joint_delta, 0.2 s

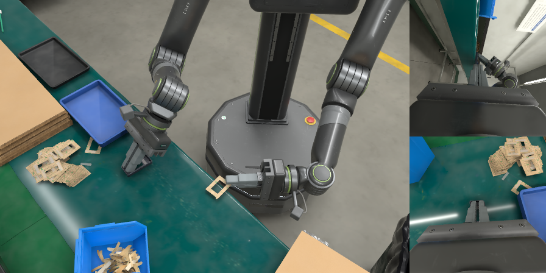R joints 15 23 108 -8 -97 50, 536 -426 17, 41 -48 -77, -77 -64 0, 6. L joints 35 -16 44 84 -67 -12, 562 -182 7, 8 -100 0, 0 0 100, 0. Torso joints 607. Camera 1075 -225 814, -62 -2 -78, -5 100 1

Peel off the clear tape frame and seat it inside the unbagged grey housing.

R502501495501503500502 L501500499500500500505
